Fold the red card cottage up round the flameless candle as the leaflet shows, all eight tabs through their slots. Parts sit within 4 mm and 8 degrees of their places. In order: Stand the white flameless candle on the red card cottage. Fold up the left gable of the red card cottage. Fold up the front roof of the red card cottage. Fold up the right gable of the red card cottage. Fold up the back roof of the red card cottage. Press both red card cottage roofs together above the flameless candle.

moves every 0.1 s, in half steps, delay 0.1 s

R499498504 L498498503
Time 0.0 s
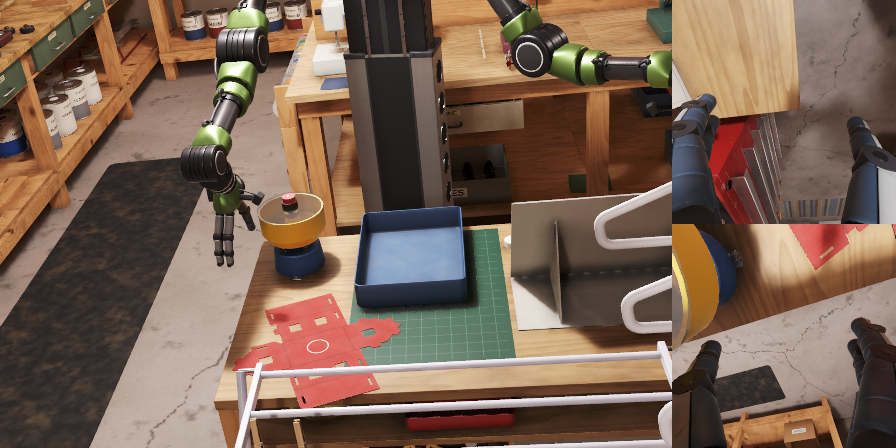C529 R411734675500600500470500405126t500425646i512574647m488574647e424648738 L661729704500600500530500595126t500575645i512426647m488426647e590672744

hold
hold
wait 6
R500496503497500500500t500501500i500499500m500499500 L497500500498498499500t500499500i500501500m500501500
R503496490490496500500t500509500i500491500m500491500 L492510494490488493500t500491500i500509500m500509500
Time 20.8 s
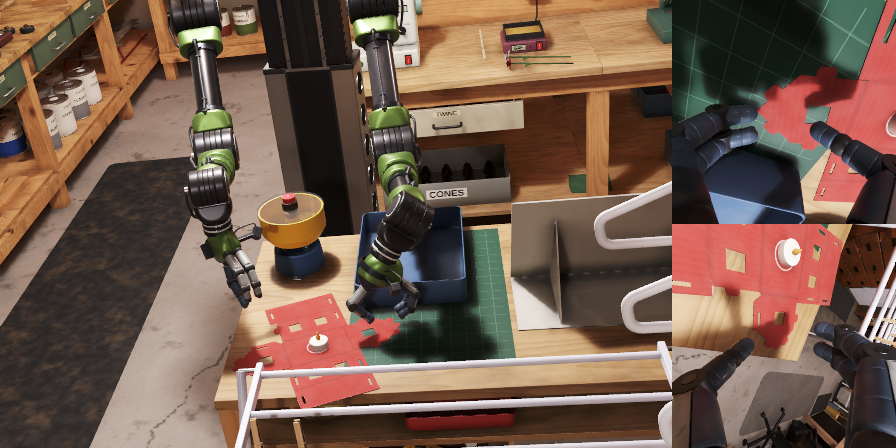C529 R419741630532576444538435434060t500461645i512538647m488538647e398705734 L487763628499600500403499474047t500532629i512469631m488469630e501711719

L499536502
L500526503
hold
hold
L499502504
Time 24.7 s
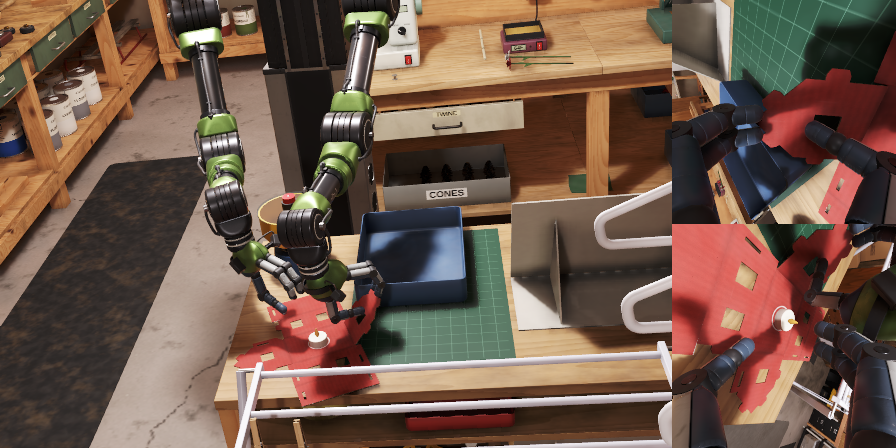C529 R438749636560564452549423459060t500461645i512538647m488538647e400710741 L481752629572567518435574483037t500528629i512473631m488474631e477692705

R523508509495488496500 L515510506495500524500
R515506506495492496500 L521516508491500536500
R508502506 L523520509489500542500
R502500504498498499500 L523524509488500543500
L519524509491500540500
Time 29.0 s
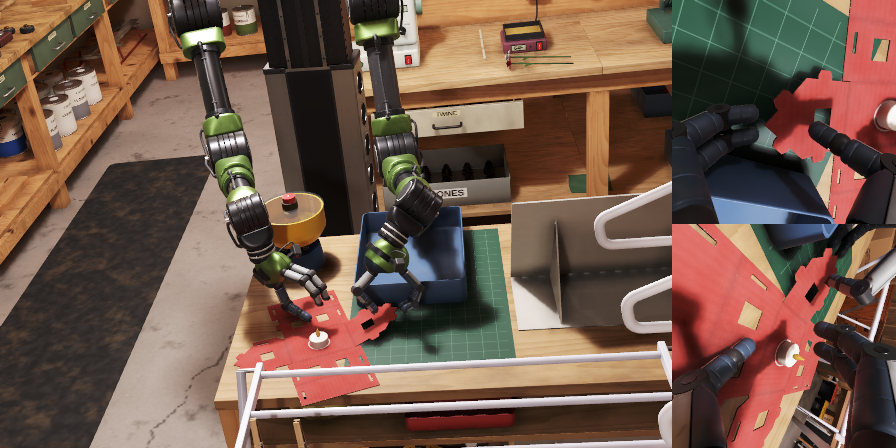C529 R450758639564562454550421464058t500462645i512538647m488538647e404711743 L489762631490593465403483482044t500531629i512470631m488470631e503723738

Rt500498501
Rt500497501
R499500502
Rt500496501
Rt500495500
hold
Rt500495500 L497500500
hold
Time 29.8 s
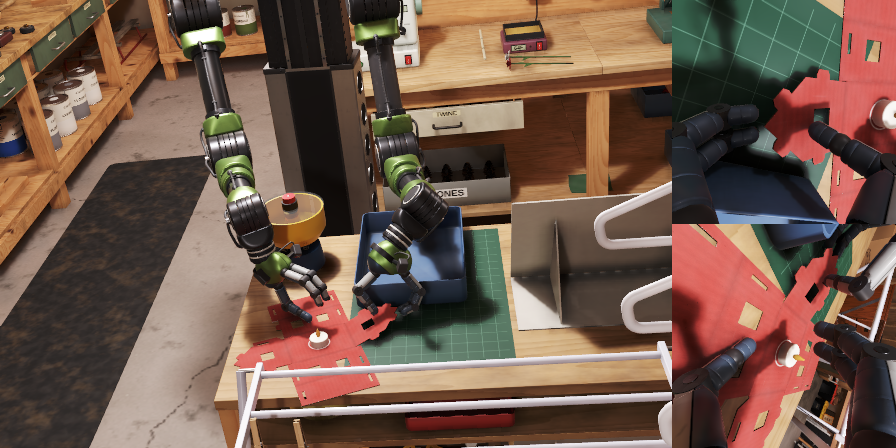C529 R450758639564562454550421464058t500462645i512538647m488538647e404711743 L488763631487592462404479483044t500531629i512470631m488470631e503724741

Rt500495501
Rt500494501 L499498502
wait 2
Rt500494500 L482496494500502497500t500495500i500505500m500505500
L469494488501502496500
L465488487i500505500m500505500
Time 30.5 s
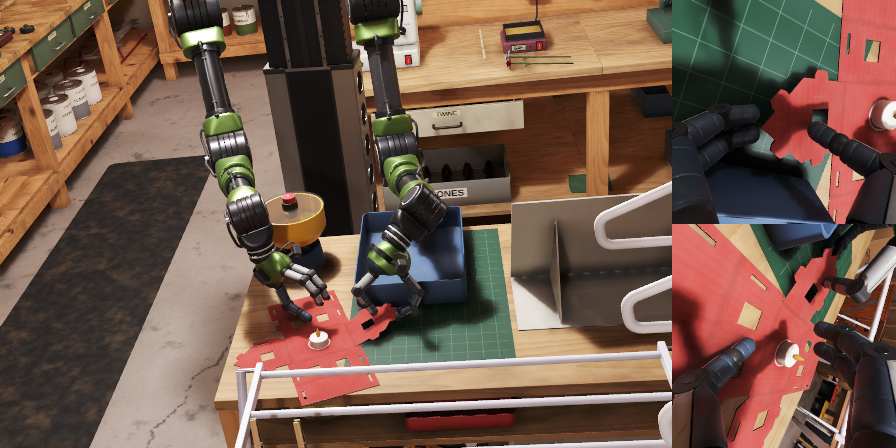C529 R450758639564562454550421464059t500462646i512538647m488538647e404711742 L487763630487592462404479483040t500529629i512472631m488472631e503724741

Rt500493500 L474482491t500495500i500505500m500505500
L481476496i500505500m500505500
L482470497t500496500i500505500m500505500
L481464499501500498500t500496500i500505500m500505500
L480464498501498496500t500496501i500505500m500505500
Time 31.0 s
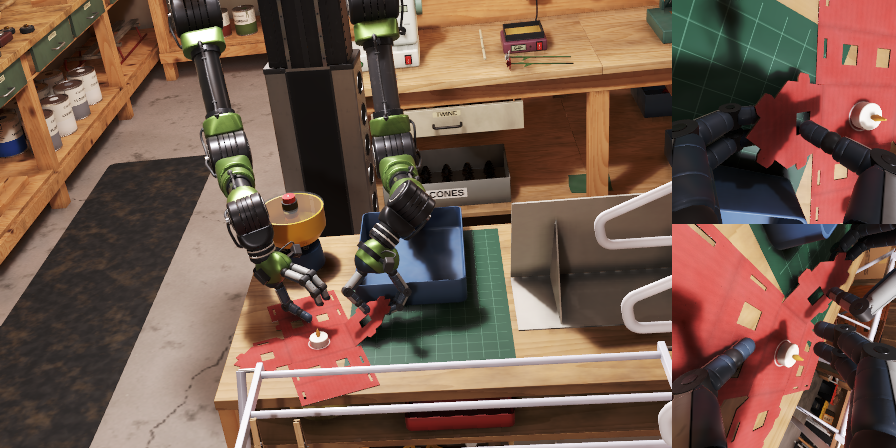C529 R450758639564562454550421464059t500461645i512538647m488538647e404711742 L482759628488592463403481484027t500522629i512478631m488479631e501723738

L478466496500498493500t500496501i500505500m500505500
L476468495501496491500t500495500i500506499m500505500
Rt500493500 L475470494503496490500t500495500i500500499m500505500
L475474494503494485500t500495500m500505500
L472478494503494482500t500495500i500498500m500505500
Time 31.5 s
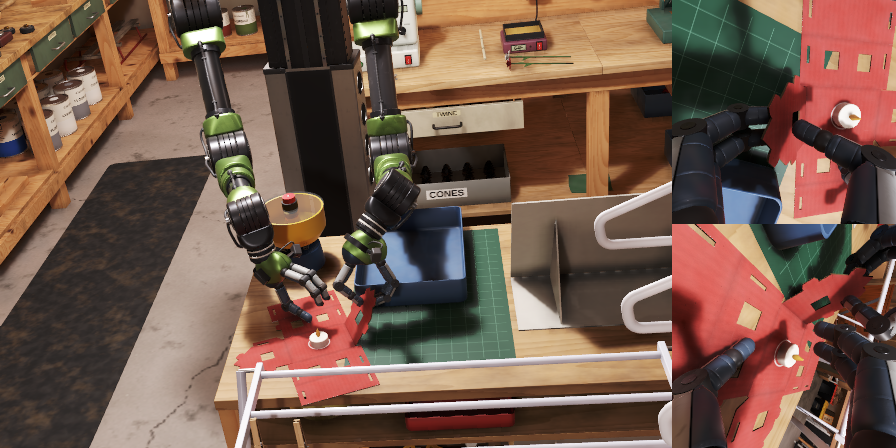C529 R450758639564561454550421464059t500461645i512538647m488538647e404711742 L478752627494593464403486481014t500515630i512483631m488486631e499722736

L472480494505492479500t500495500m500505500
L467482494505492476500t500495500m500500499
Rt500493501 L466486495506490475500t500495500m500499500
L465490494506490475500m500501500
Rt500492501 L467492494505492476500t500497497i500503498m500505498
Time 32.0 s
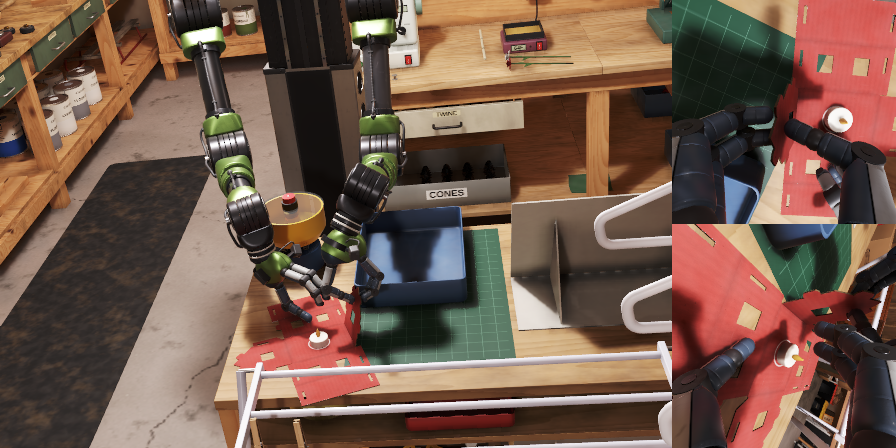C529 R450757639564561454550421464059t500461645i512538647m488538647e404711742 L472749625511594468403503475006t500508630i512482631m488488631e494719731

L474496496503494482500t500493494i500508497m500509496
L480496498502496487500t500489490i500512495m500512493
L487496501503498482500t500489491i500510495m500512493
L492496501504498478500t500489492i500508496m500514492
L497496500504500481500t500489493i500506497m500514493
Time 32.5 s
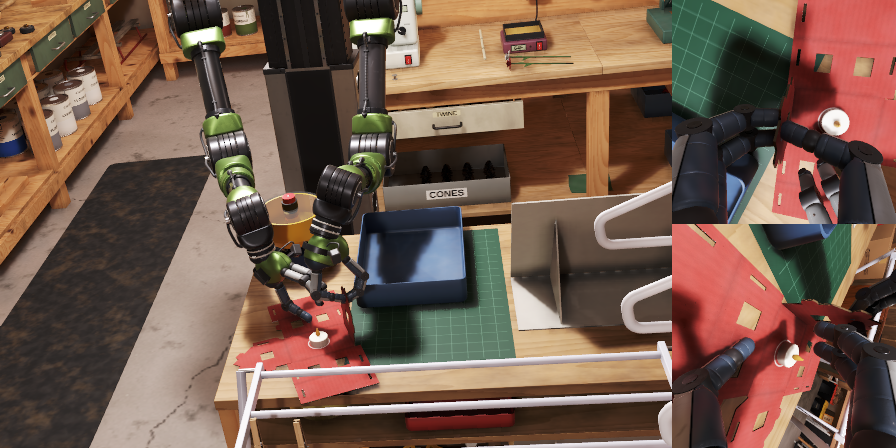C529 R450757639564561454550421464060t500461646i512538647m488538647e404711742 L468749625525592471405517472000t500504626i512490627m488492630e489716728

Rt500492500 Lm500513493
hold
Lt500489493i500507496m500514492
hold
L499496502
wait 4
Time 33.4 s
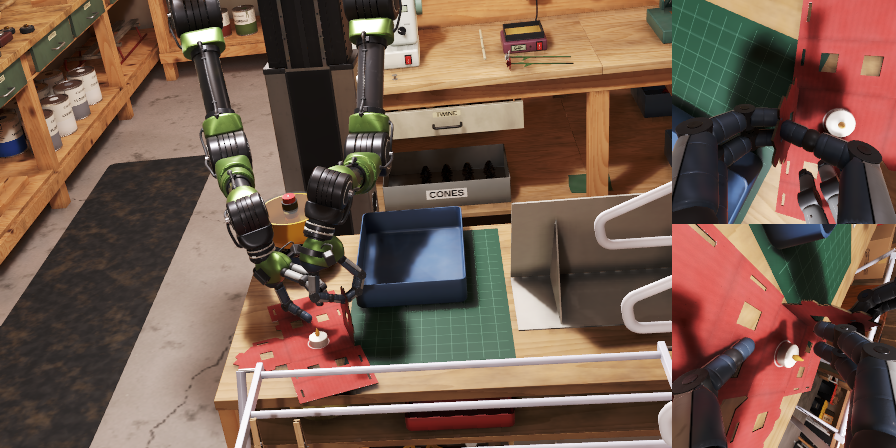C529 R450757639564561454550421465060t500461646i512538647m488538647e404711743 L468749624531591473407523473000t500504627i512490628m488492630e487715726

L499496502500500497500
R499502504 L496498502
R499500504 L494498501499500494500
hold
R499498504 L495498504501500496500t500490494i500508496m500514491
R495494506 L496498502
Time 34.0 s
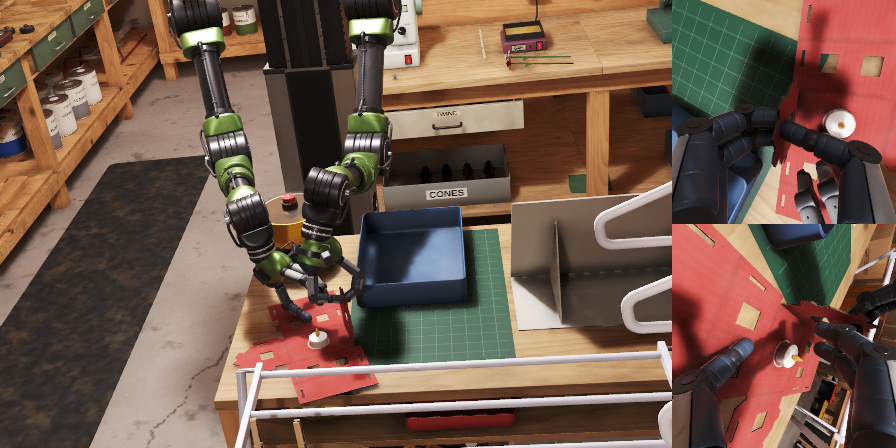C529 R450757639564561454550421465061t500460646i512538647m488538647e404711743 L468749624533590472407526473000t500504627i512490628m488492630e486715726

R476478520500496500500 L496498499
R450462535500490500500t500495499 L494496495501498498500
R423462555500478500500t500500499 L491494491503498500500
R408472569500468500500t500505500 L490494490504496501500
R409486575501460498500t500506500 L489496485504496501500
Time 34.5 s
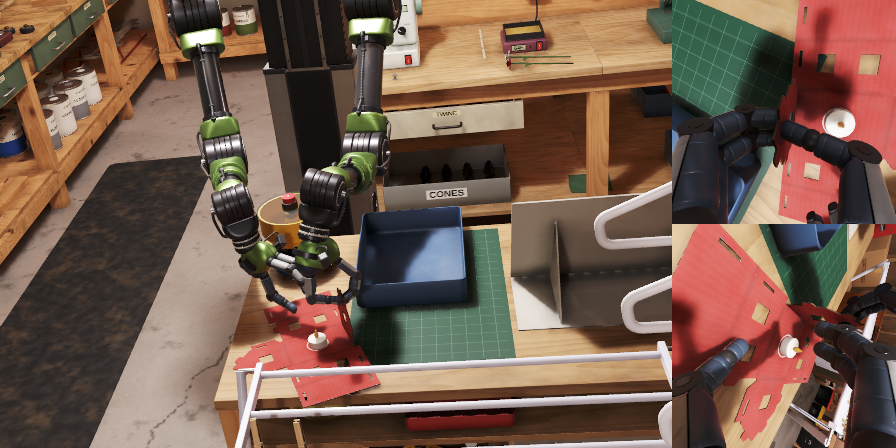C529 R441752645567562459553421468066t500455645i512538647m488538647e401714746 L466748623534590474408527473000t500504627i512490628m488492630e485714725

R418492569501454498500 L488496479506494502500
R427494563500452500500t500503500 L488496476506494502500
R437496556500454500500 L486496475508494503500t500490494i500508494
R461504536500474500500 L488496476508494503500
R491512513500498500500 L486494475508494503500
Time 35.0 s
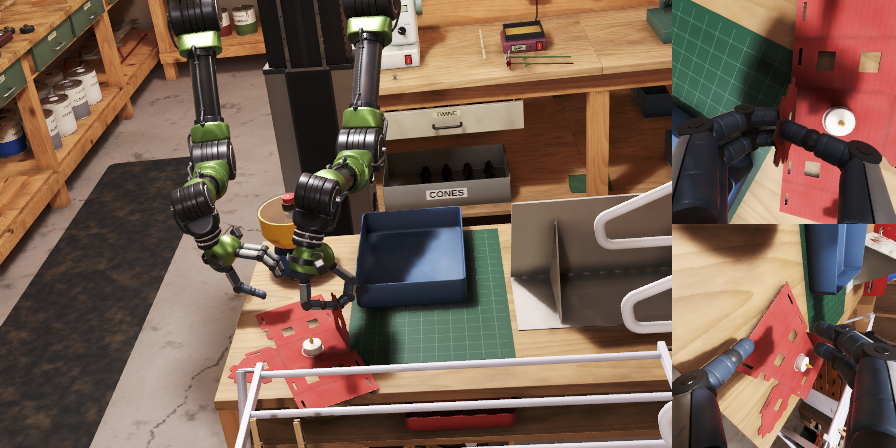C529 R425751658577562482560421486060t500461645i512538647m488538647e392718751 L464748618534592480408527470000t500504627i512490628m488493630e483708718

R519522491500522500500 L488494476506494502500
R536526474500536500500 L488496476506494502500
R547526465500544500500 L488496476506494502500
R549522464500546500500 L486496478508496503500
R534514473500534500500 L491496486
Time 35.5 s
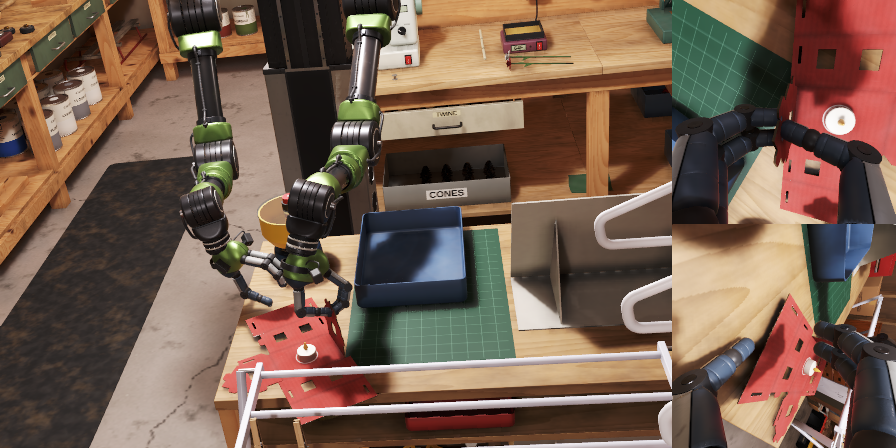C529 R430755654572562469556421475060t500461645i512538647m488538647e393719753 L461747613533593486409527467000t500504627i512490628m488493630e481700711

R517508487 L495496494
hold
hold
hold
L500498503
Lt500491495i500509494
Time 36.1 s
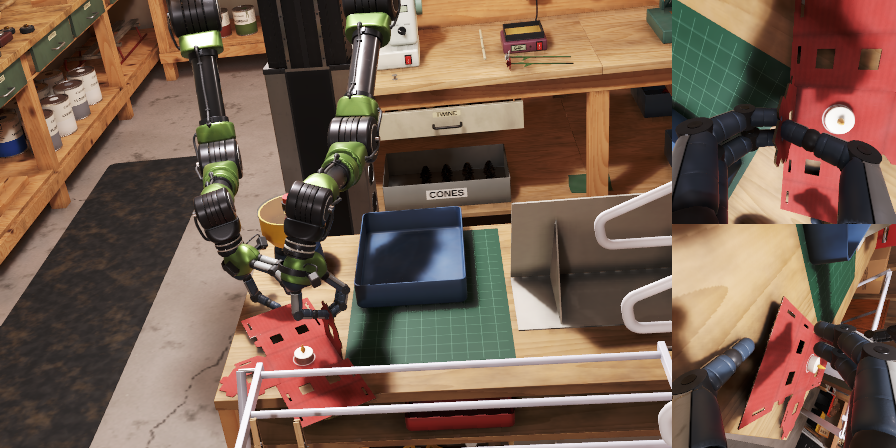C529 R433757651568562461553421469060t500461645i512538647m488538647e396720754 L460747611532594488409527467000t500504627i512490628m488493630e480696708

hold
L502500504
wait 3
R505498494
R507498483500498500500
R512498474500496500500
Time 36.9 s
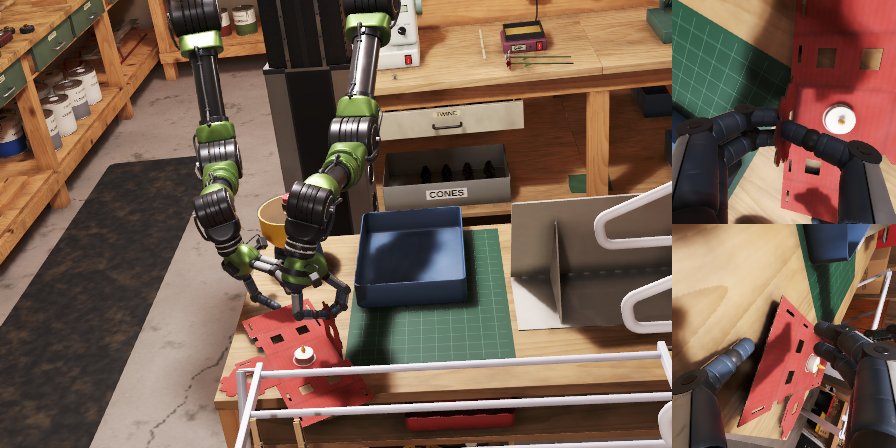C529 R433757651568562461553421469060t500461645i512538647m488538647e396720753 L460747611532594488409527467000t500505627i512490628m488493630e480697708

R512500474 L500498503498498499500
R513500472500496500500 L501500506495494496500
R512500477 L499502509489492495500
R507496483 L498506513485492494500
R505496494499498502500 L497508515482496494500
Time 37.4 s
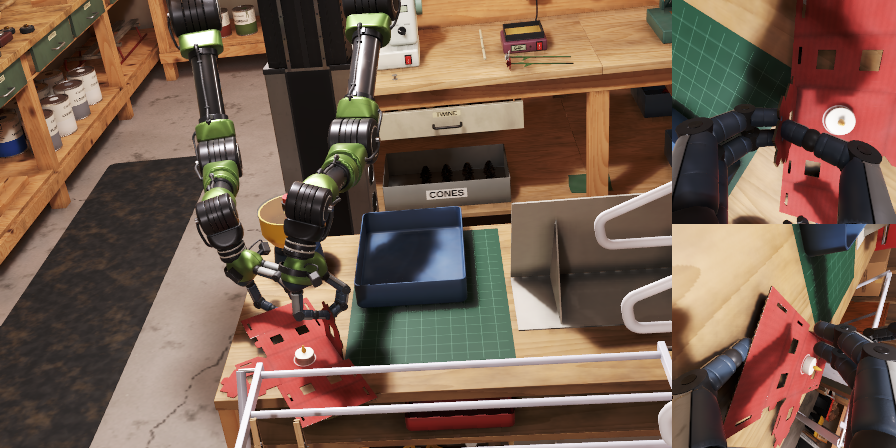C529 R436757645569562463554421470060t500461645i512538647m488538647e397715747 L461748612534593486411527465000t500504627i512490628m488493630e480698709

R501494498 L495506514485498494500
L495504511489500495500
R500494500 L497504508492500497500
R500490500 L498504506
R502476497498500496500 Lt500491496m500514490
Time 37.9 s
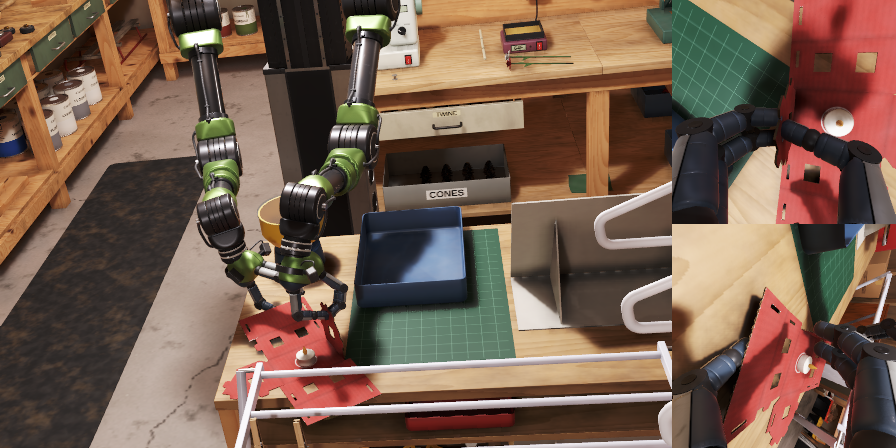C529 R436757644569562463555421471060t500461645i512538647m488538647e397714746 L460749613538590478412527460000t500505627i512490628m488493630e479704715

R501460491496500492500
R502444484494500491500
R498436476495500489500
R495434466495500489500
R489438457495500489500
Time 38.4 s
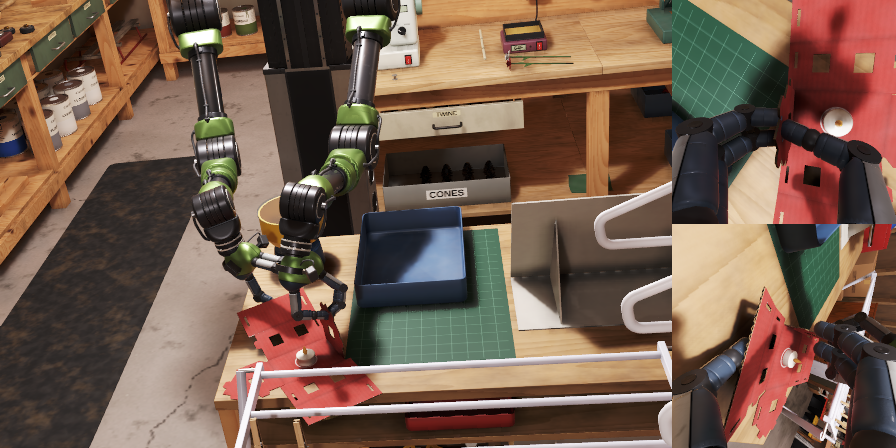C529 R437749642572558462551418473060t500460645i512538647m488538647e397713744 L460749613538590477412527460000t500505628i512490628m488493630e480705716

R481448451494500491500
R472456447493500490500t500501500
R466464445493500490500
R462470443494500488500
R463474439494500488500t500502501 Li500510493m500513491
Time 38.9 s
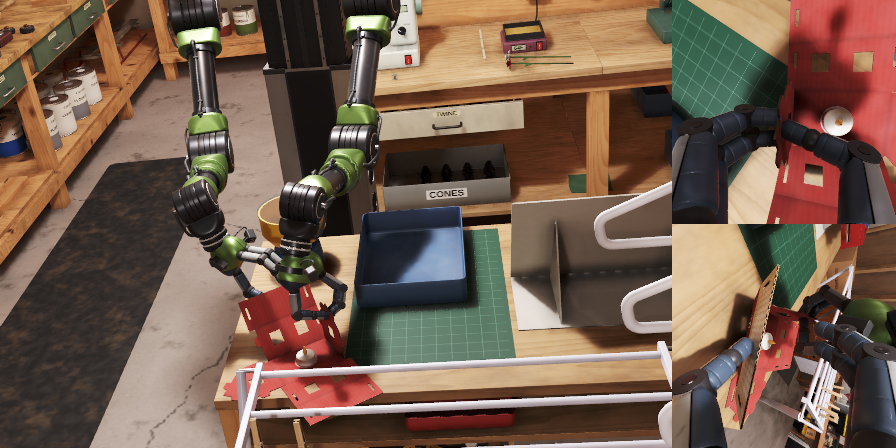C529 R433738631576551460545414476060t500460645i512538647m488538647e394706735 L460749613537590477412526460000t500505628i512490628m488493630e479705716

R463480441493500490500
R475486460
R485492479t500501500
R496496495
Rt500500499
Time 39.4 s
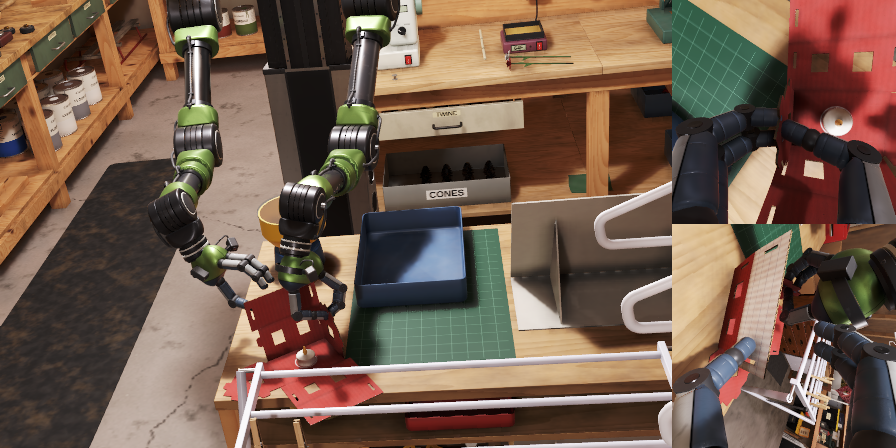C529 R426734620579544458539410480059t500462646i512538647m488538647e390697727 L459749613538590477412527460000t500505628i512490628m488493630e479705716

hold
hold
hold
R503496492500508500500 L505502506498500503500
R506494482500514500500 L508500506495500506500
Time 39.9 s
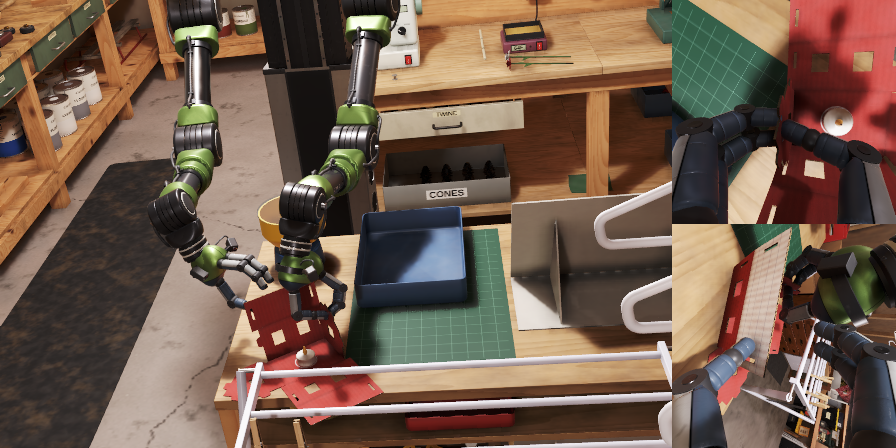C529 R426734620579544458539410480059t500461645i512538647m488538647e390697727 L460749613538590477412526460000t500505628i512490628m488493630e479705716

R508494471500518500500t500499500 L508500506495500506500
R510494470500518500500
R507494473
R506496477500508500500
R506496482
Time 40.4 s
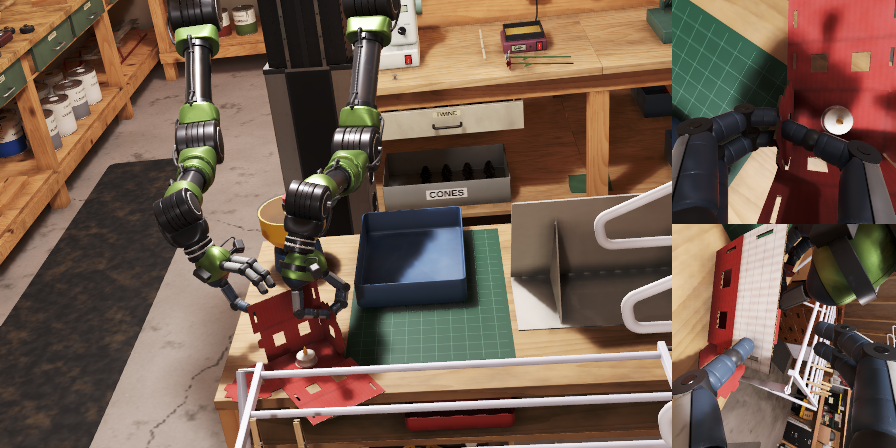C529 R428734615574544450537410475060t500461645i512538647m488538647e392695725 L460749614534591475411523459000t500505628i512489628m488493630e481707717

R505498486
R505498489
R507498490 Li500511492m500513492
R507498490t500501500
R509498491
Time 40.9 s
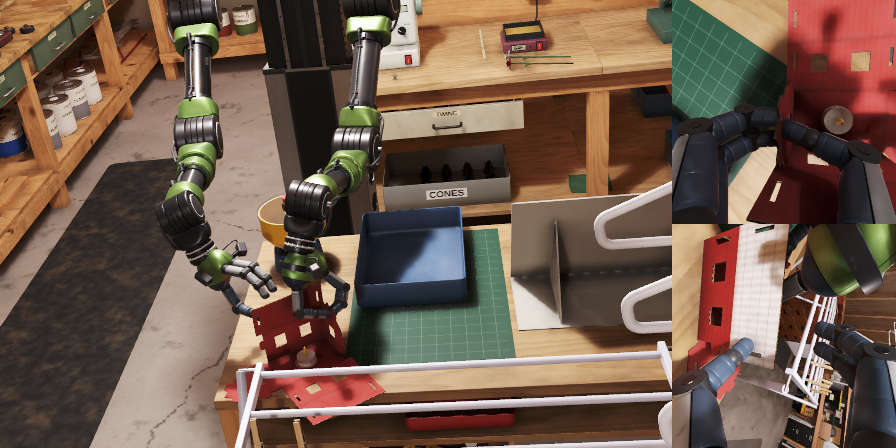C529 R429733611574544449536410475060t500460645i512538647m488538647e393690722 L460749614534591475412523459000t500505628i512489628m488493630e481707718

hold
hold
hold
hold
R500498507 L500502503499500502500
R497498510
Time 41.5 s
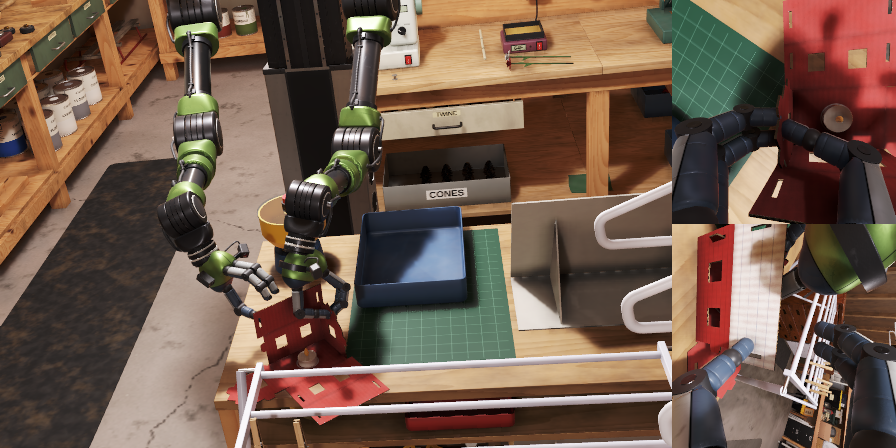C529 R430733609574544449536410475060t500460645i512538647m488538647e393688720 L460749614535591475412523459000t500505628i512489628m488494630e481707717

R494498515t500502500 L502500504498500506500
R493498517t500501500 L502500504496500509500
R489498522 L502498504492500514500
R486500529t500499500 L500498503491500516500
R478502544 L500494503492500511500
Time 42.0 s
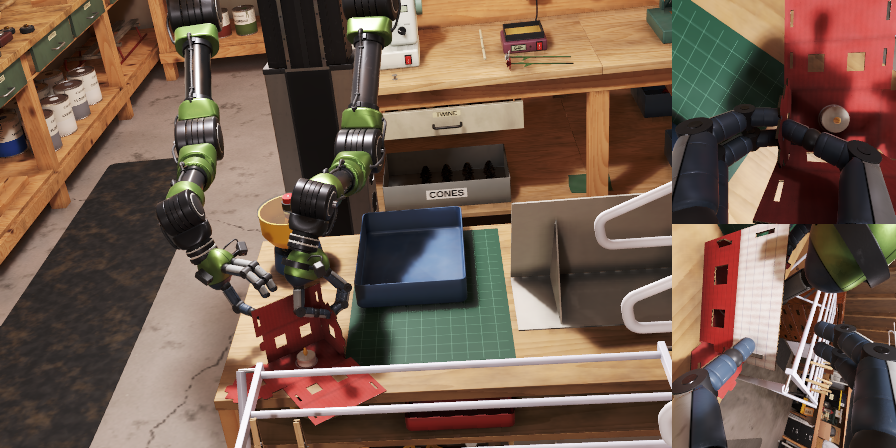C529 R429733612574544449536410475059t500462645i512538647m488538647e393692723 L461749614529592473411516458000t500505628i512490628m488493630e482709719

R470504558 L500490503494500508500
R462506566500502500500 L497486508496506505500
R459510569502502501500 L495482514498514506500
R458516568503502502500 L491484519498524506500
R459520567503502502500 L489484522498530506500
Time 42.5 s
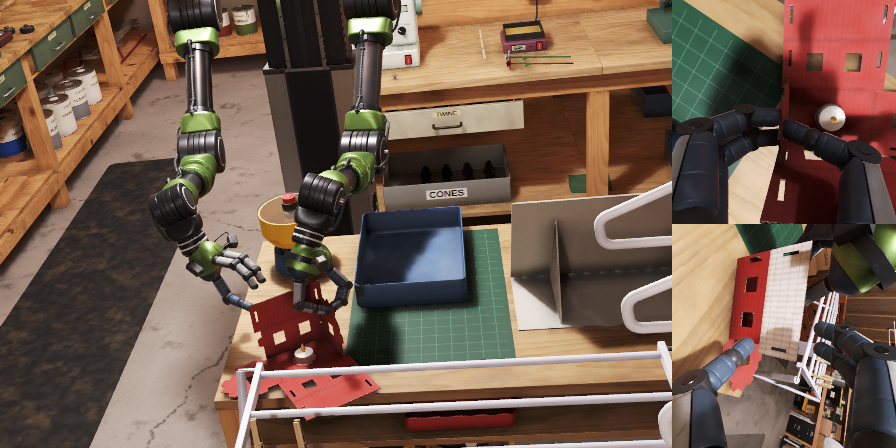C529 R422735624573545448537411474060t500461645i512538647m488538647e390704733 L460747615522592469408509462000t500505629i512490627m488493630e484711722

R459524564505504504500 L490488525499532504500
R460526562505504504500 L488490526501534506500
R460526562505506504500 L490492525501534506500
R459528564505508504500 L488494523501534506500
R460528562505510504500 L488494523499532504500
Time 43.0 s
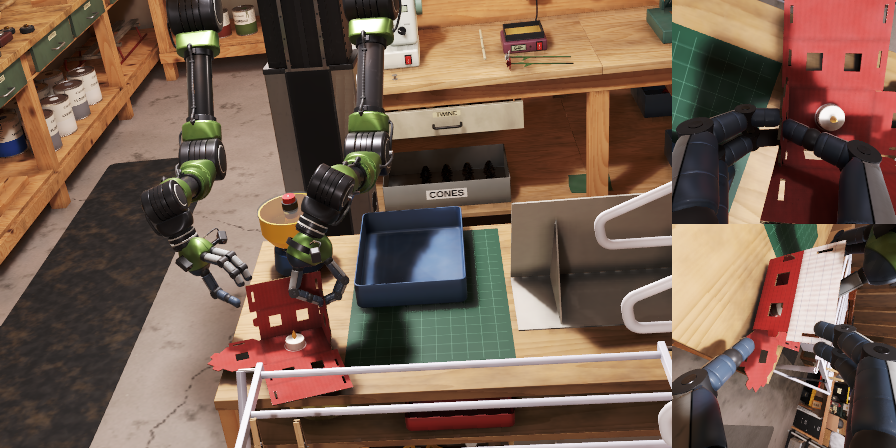C529 R413740637570549447538413470060t500461645i512538647m488538647e387714745 L457745619511593464401506485000t500505629i512490627m488493630e487713724

R461528563505512504500 L487496525499534504500
R463528562504514505500 L488496526501534506500
R467528560504518505500 L490498525501534506500
R472528556504520505500 L490498525501532506500
R472526552504520505500 L490498525501532506500
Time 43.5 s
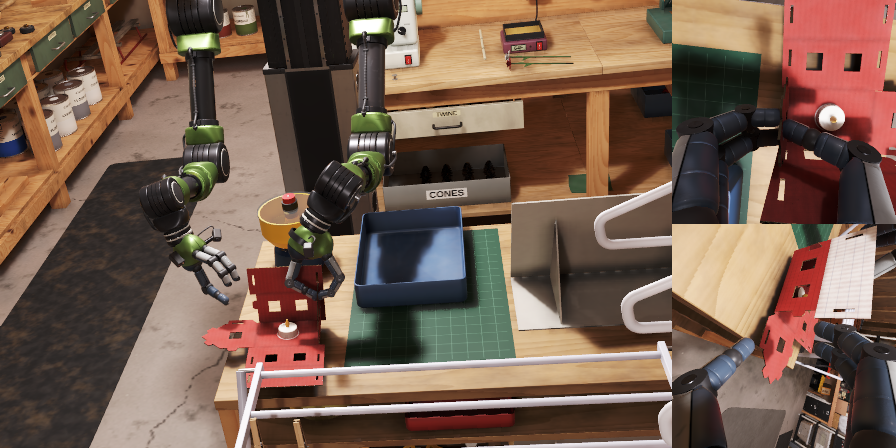C529 R404747649562553442537415463060t500461645i512538647m488538647e386722758 L454744624499593463400502509000t500505629i512490627m488493630e488715725

R476524547504522505500 L488500523501534506500
R481522540505522504500 L488500523501534506500
R484520535505524504500 L488504523501534506500
R486520532503524502500 L488504523501532506500
R488518531502526504500 L489508522501532506500
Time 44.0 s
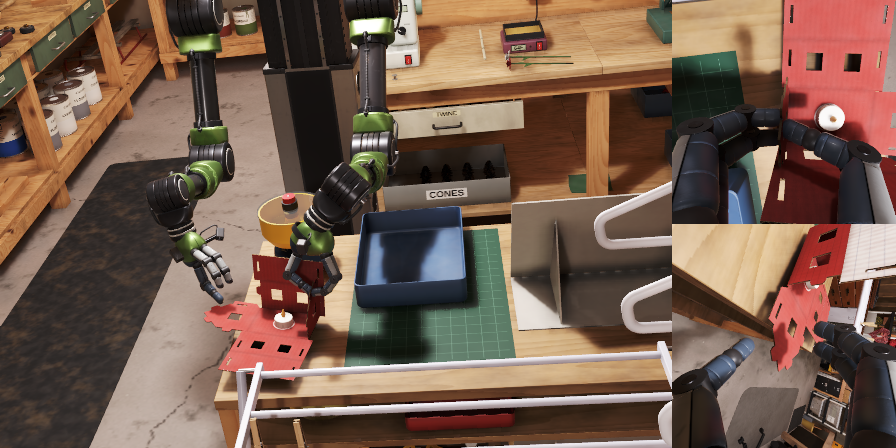C529 R400752658550556434533417454060t500461645i512538647m488538647e387727769 L451745629486593465406498533000t500505629i512490627m488493630e490715725

R491516526502526504500 L490510520499530504500
R494514523502528504500 L494512515
R496514519502528501500 L497510510500510503500
R497510515502528501500 L499510504
R497510510502526501500 L500508503
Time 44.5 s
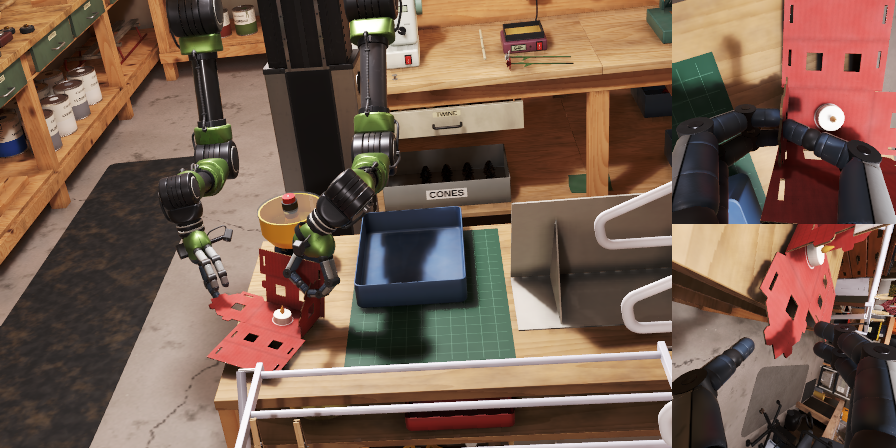C529 R397756662535558427525419447060t500461645i512538647m488538647e389729777 L449747632479592468412496547000t500505629i512490627m488493630e490715725

R500506507502518501500 L499506502
hold
hold
L500500503
hold
hold
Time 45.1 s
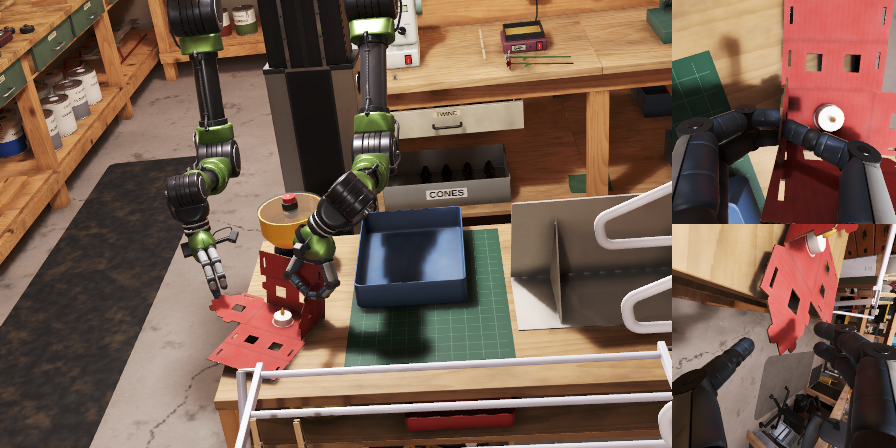C529 R397757663528559424520419444060t500461645i512538647m488538647e390730780 L449748632478592468412496547000t500505629i512490627m488493630e491715725

R503498490 L500502500504500498500
R506498477 L498504496508500496500
R509500467
R511500464498502499500 L498504499
R511500464
R511500468 L499506502498500499500
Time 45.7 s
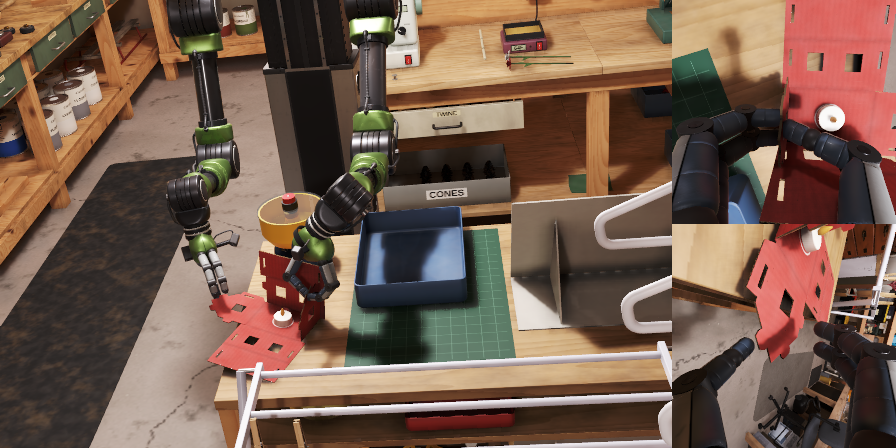C529 R398757658528559424520419445060t500461645i512538647m488538647e390729775 L449749631480594471412496547000t500505629i512490627m488493630e490713723

R506498477 L495506504494500491500i500509494m500514490
L488506506491500481500
R501496496 L484506508489500475500
R500496500 L483506510487500471500
R500494500 L487508508487500473500
